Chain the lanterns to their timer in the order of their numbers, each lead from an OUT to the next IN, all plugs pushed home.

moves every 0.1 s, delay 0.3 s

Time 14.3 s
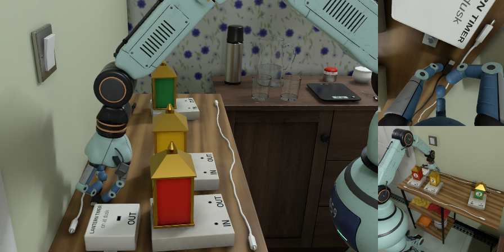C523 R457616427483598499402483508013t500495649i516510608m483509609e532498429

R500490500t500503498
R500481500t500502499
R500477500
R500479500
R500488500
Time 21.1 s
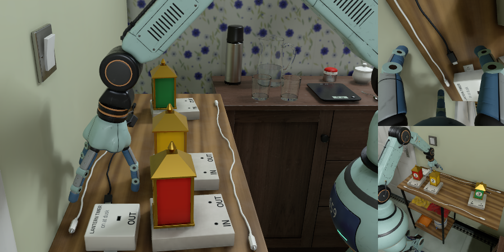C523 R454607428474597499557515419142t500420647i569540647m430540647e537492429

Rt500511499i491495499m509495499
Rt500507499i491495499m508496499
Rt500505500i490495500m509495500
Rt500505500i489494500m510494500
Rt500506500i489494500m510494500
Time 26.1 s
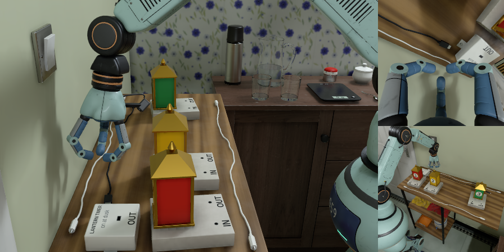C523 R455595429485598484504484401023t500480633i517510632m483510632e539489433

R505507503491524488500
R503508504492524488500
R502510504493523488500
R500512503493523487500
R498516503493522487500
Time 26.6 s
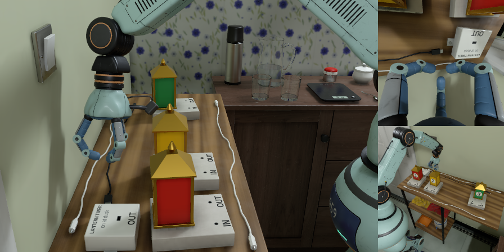C523 R459597430495596471456472415023t500480633i517510632m483510632e537493437

R497521504494520488500
R498525503496514491500
R499527502
R499520502
R500509501
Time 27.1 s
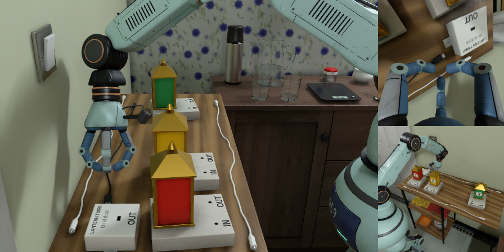C523 R458606431503592460420478443023t500480633i517510632m483510632e530502442

hold
hold
hold
hold
hold
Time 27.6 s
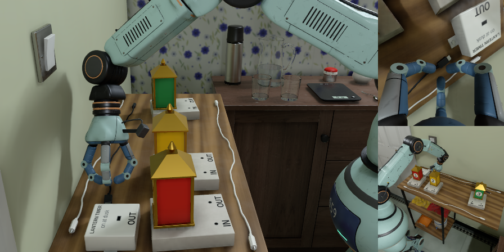C523 R458613432504591459419479446023t500480633i517510632m483510632e527508444

hold
R499505499
R498511499
R498513499500499500500
R499513499
R500512500
R500510500
R500507500
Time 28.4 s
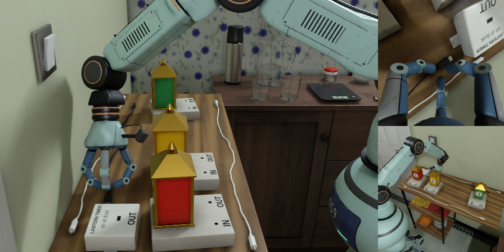C523 R458616431504591459419479445023t500480633i517510632m483510632e526510444

hold
Rm499500501
hold
Rt500503501i496498500m503498501
R499502500
R499501499499499499500t500503501i496498500m503497501
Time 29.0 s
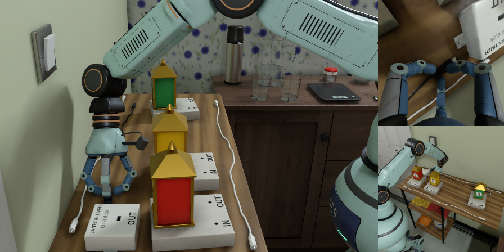C523 R458620431504591460419479445022t500481631i517510632m484510632e525513444

R500501499t500503501i496498500m503497501
R500501500500500500500t500503500i496498500m504497500
Rt500504500i496498500m504497500
Rt500504500i496498500m504497500
Rt500504500m504498500
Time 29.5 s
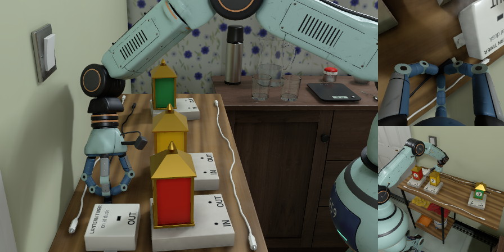C523 R457620431505591459420479444012t500486632i513507632m488507633e524513444

Rt500499500i497498501m504498500
Rt500501499i500500501m502499498
Rt500504498i497498499m505497496
Ri497498498
Rt500505498
hold
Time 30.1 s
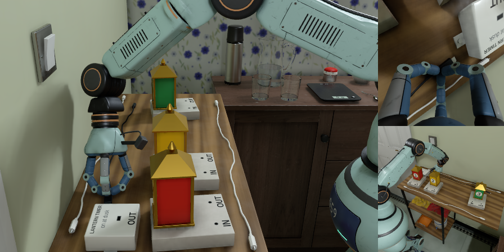C523 R457620431504591459420479444004t500488633i509505631m492504633e524513444

Ri499500500
Ri498499500m505496496
Ri499500501
Rt500503498m504497497
Rm505496496
Ri499499500
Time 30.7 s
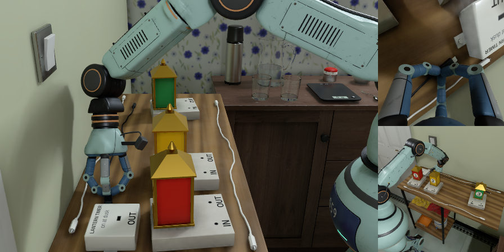C523 R457620431504591459419479444001t500490633i507504630m493505633e524513444

Rt500504498i498499500
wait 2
R500497499m506496496
R501491499
R501485498t500503498i499500500m505496497
R502480496
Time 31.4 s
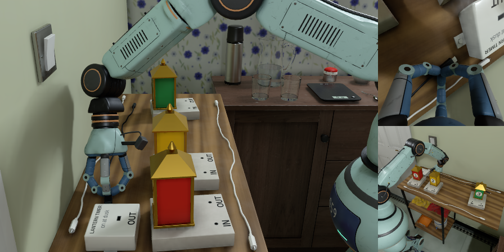C523 R457620431505591459419479444001t500491633i507504630m493505633e524513444

R504477492500501499500
R507477487501502498500
R508478481504503499500
R507481478508503500500
R505484477515503500500
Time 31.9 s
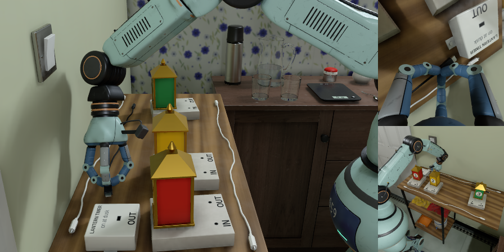C523 R458611429505591459419480445001t500490633i507504630m493505634e527507442

R503489478520502500500
R500491479522502501500
R499493480522502501500
R498494481522501501500
R497495481522501502500
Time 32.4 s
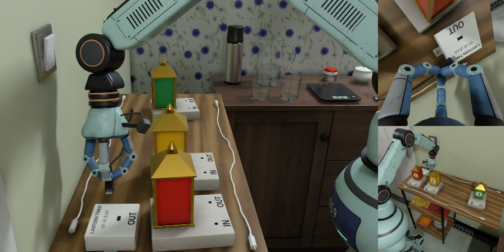C523 R462602419503598479416491446001t500490633i507504630m493505634e534496431

R498496482522501502500
R499497484522501502500
R500498485521501502500
R501499485522501503500
R502499486522501503500
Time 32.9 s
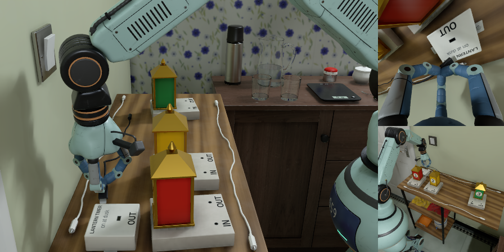C523 R461599410501598520415511449001t500490633i507504630m493505634e535496415

R503500486522501502500t500504498m505496496
R503501487522501502500
R504501487522500502500t500504497i498499499
R504502488522500502500t500504497m506495495
R505503488521500502500t500505497i497499499
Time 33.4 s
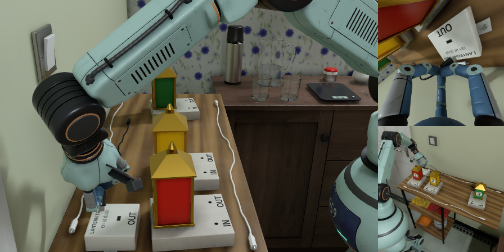C523 R462598403498582557413526459001t500491633i507504630m493505634e533506400

R505507488518499501500
R504509490512499501500t500504497i498499499
R503506494507500501500i499499500m505496496
hold
hold
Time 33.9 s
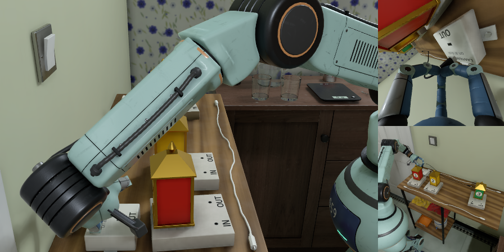C523 R464598397495555584412537471001t500491634i506504631m493505634e531523386

hold
R500501500
hold
hold
hold
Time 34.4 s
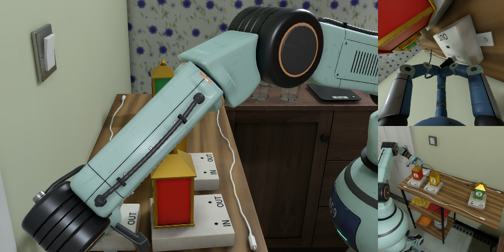C523 R465600395495549587411538473001t500491634i507504631m493505634e530527384

hold
R500502500
R500504500
R500505500
R500505500
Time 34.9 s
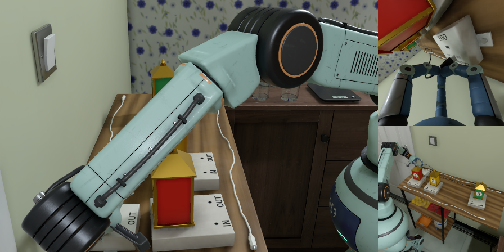C523 R465600395495549587411538473001t500491634i507504631m493505634e530527384

R500505500
R500504500
R500503500
Ri498499499m506496495
Rm507496495
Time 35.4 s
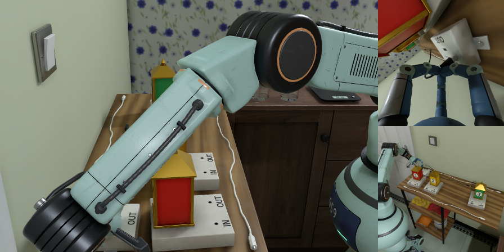C523 R465602395495549587411538473001t500491634i506503631m493505634e530528383

Rt500506497
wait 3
R499502500496500499500
R499502500491500499500
R500502500489500499500t500505496
R500502499490500499500
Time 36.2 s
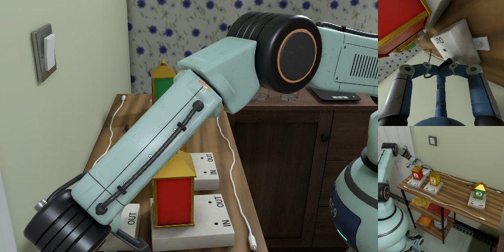C523 R465603395495549587411538473001t500490634i506503631m492505634e530529383

R499502499490500499500m506496495
R499502500489500499500t500505497
R500502500489500499500
R500502500490500499500
R500502499490501499500
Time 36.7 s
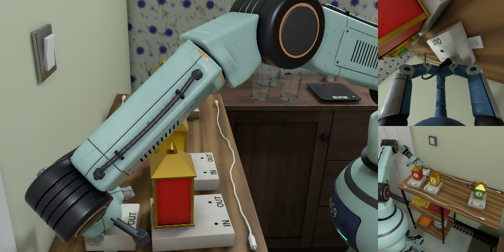C523 R465603395496563577412534467001t500490634i506503631m492504634e531520387

R499502499489501499500
R499502500489500499500
R500502500490500499500
R500502500494500500500
hold
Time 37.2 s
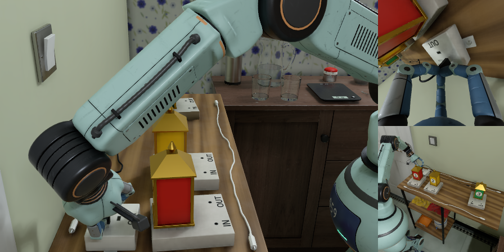C523 R465603394497577564412528462001t500490633i506503631m492504634e532512392

hold
hold
hold
hold
hold
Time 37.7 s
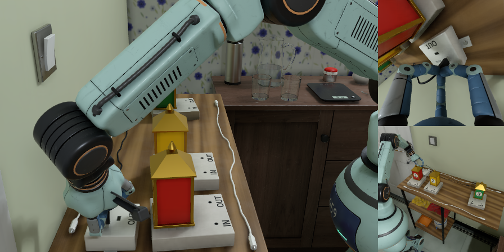C523 R465603394497582557412525459001t500490634i506503631m492505634e533509395

hold
hold
hold
hold
hold
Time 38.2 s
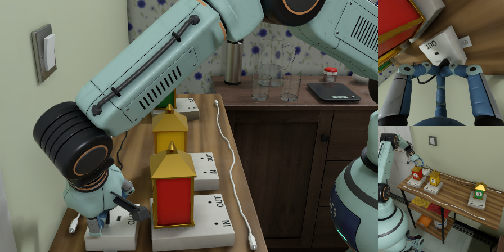C523 R465603394497582557412525459001t500490633i506503631m492505634e533509395

hold
hold
hold
hold
hold
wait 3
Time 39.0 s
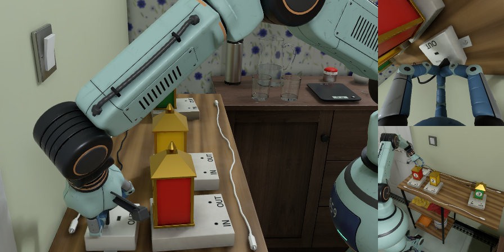C523 R465603394497582557412524459001t500490633i506503631m492505634e533509395

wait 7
R500502500495500499500
R500502500491500499500
R500502500490500499500
R500502500490500499500
R500502500489500499500
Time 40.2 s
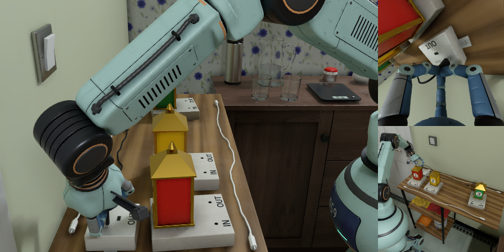C523 R465603394497584554412524458001t500490633i506503631m492505634e533508396

R500501500489500499500
R500501501489500499500
R500501500489500499500
R500501500489500499500
R500501500490500499500
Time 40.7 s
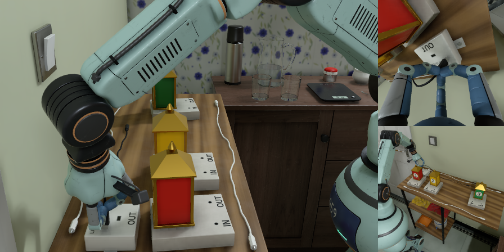C523 R464603394498593538413517454002t500490633i506503631m491505634e534502401

R500501500494500499500
hold
R500502499499500500500
hold
hold
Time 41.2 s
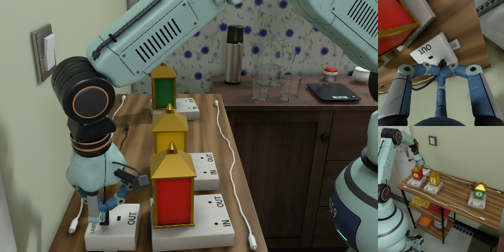C523 R464602394499598522413510452002t500490633i506503631m491506634e535498407

hold
hold
hold
hold
hold
hold
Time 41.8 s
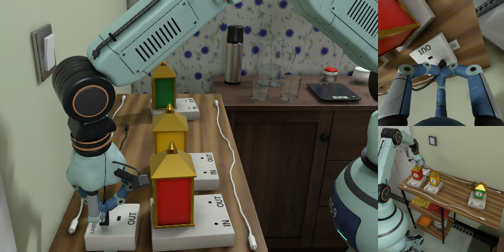C523 R464602394499598521413509452002t500490633i506503631m491506634e535498407

hold
hold
hold
hold
hold
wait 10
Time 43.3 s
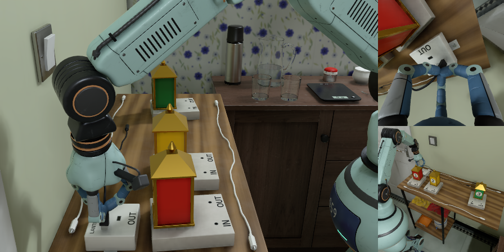C523 R464602394499598521413509452002t500490633i506503631m492506634e535498407

hold
hold
hold
hold
hold
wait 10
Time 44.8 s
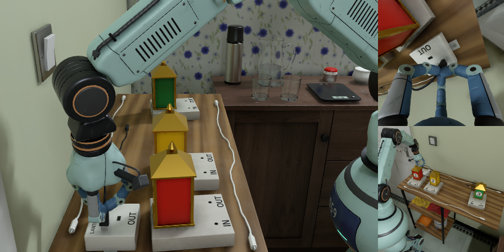C523 R464603394499598521413509452002t500490633i506503631m492506634e535498407

hold
hold
hold
hold
hold
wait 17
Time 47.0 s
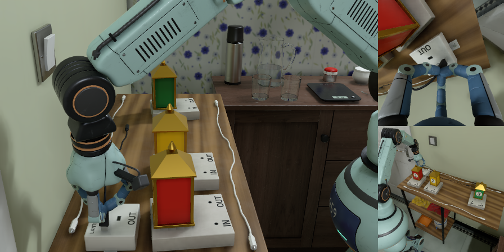C523 R464603394499598521413509452001t500490633i506503631m492506634e535498407

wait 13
R500502499498500500500
R500503499497500500500
R500503499495500499500
R500503499493500499500
R500503499492500499500
R500503499491500499500
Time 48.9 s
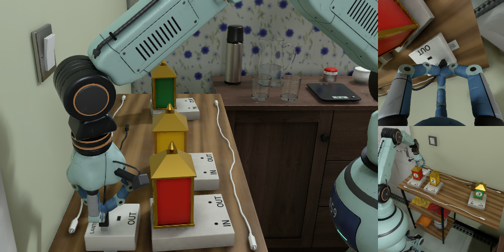C523 R464603393499598519413508452001t500490633i506503631m492506634e536498407

R501503499491500499500
R500503500491500499500
R500503500491500499500
R500503500491500499500
hold
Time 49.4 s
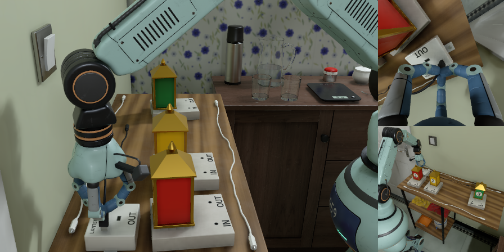C523 R465603393500600505413502451002t500490633i506503631m491506634e536496411

hold
R500503498499500500500
hold
hold
hold
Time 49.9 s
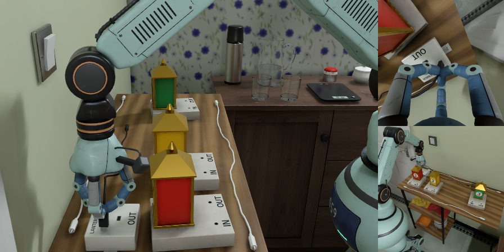C523 R464603393500600494413498451002t500490633i505503630m491506634e536495414

hold
hold
hold
hold
hold
hold
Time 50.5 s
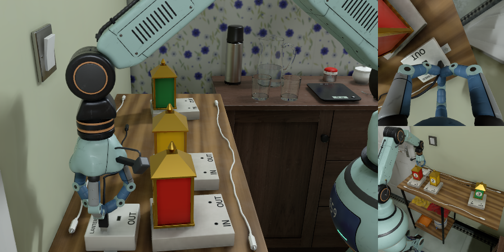C523 R464603392500600494413497451002t500490633i506503630m492506634e536495415

hold
hold
hold
hold
hold
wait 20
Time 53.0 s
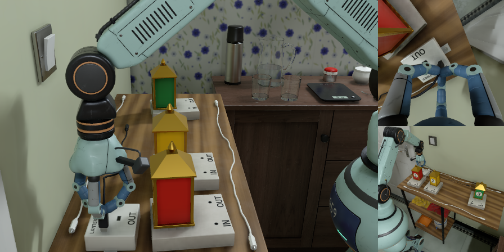C523 R464603392500600494413497451002t500490633i506503630m492506634e536495415

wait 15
R500499500t500505497i498499499m508494495
R500497500t500507496i496498497m510493493
R500494501i497498498m509493494
R500493501500502499500t500506496i497499498m508494494
R500495503500512499500
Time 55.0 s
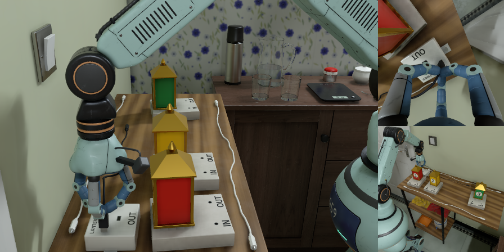C523 R464603392500600494413497451001t500490633i506503631m492506634e536495415

R501498505501522499500
R503499506501527499500
R503499505501528499500
R503499505501528499500i496498497m509493493
R503500506501529498500t500507496
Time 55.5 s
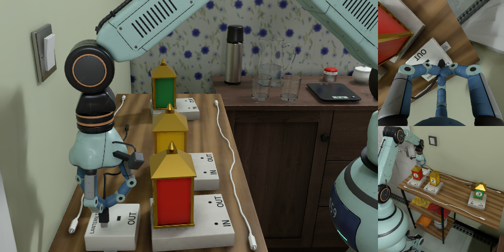C523 R465600394501600494406499467001t500491634i506503631m492506634e537494415

R504500506501529498500t500507495m510492492
R504500506501529499500
R504500506502529499500
R505500506502529499500
R505500506501529499500
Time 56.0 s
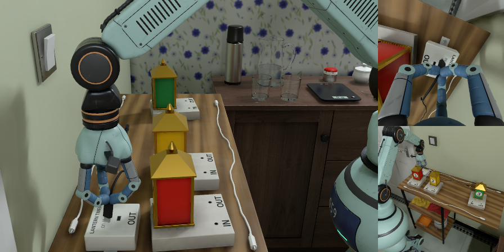C523 R466600397501600495402502521001t500491634i506503631m492506634e538492416

R505500507501529499500
R505501507501528498500
R505501506501526498500m509493493
R503501503501516499500t500506496i497498498
Rt500505496i497499498m508494494
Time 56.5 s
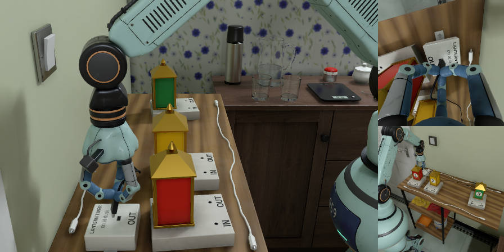C523 R469600400501600497428502569001t500491634i506503631m492506634e540490418

hold
hold
hold
hold
hold
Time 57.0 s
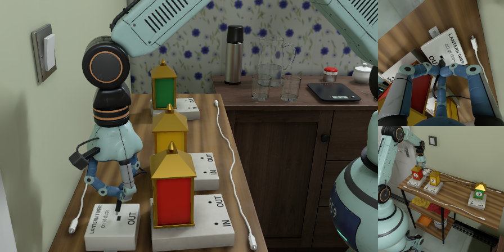C523 R470600402502600498447503585001t500491634i506503631m492506634e540490418

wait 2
R501501499502500499500
R501503498504500498500t500505497i498499499m507494495
R501504497505500498500
R500503497504500499500
R500503499502500499500
R500503500
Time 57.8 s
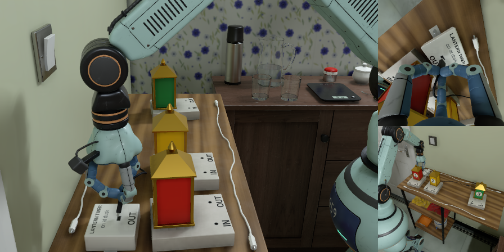C523 R471601401504600502447501585001t500491634i506503631m492506634e539491417

R500504500
R500503500
R500502500
hold
hold
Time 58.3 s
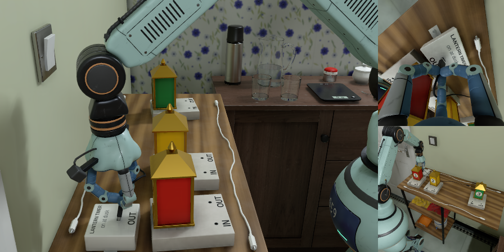C523 R471603401505600505447499585001t500491634i506503631m492506634e538493415

hold
Rt500506496i497499498m508493494
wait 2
R498502500500500501500i496498497m509492493
R497502500500500503500t500507495i495497496m510492492
R496502500500500503500
R496503499500500503500
R497505500
R498506500
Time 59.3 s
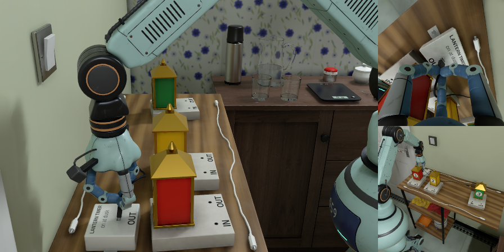C523 R470603401503600505447498585001t500491634i506503631m492506634e538492416

R499508500500500501500
R499510499
R500510499
R499512500
R499513500
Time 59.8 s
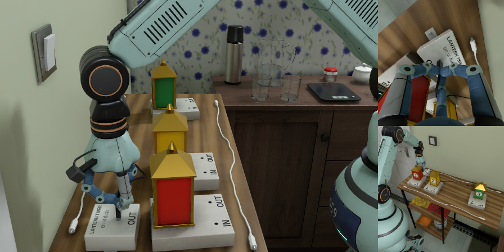C523 R469604401500600505447496585002t500490633i506503631m492507634e538492415

R499512500
hold
hold
hold
hold
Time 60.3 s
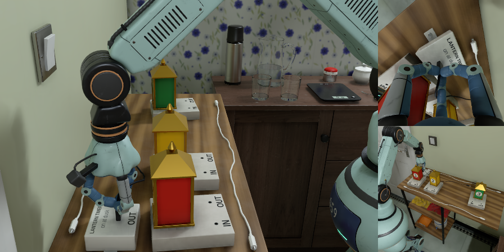C523 R469605401500600505447496585002t500490632i506504630m492507633e537493415

hold
R500504500t500505497i497498498m508493495
R500499500t500498499i503502500m500497497
R500499500t500489500i511507502m491503499
R500497500t500487500i514508502m488505499
R500485500t500489500m488506500
R500473499t500495500m493503501
R500465499m497501500
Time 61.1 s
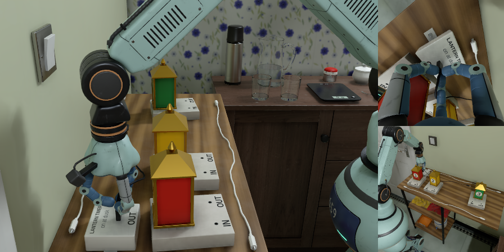C523 R469605401500600505447496585013t500484632i512507631m488507632e538493415

R500463500
R500464501
R501470501
R501483501
R500494500
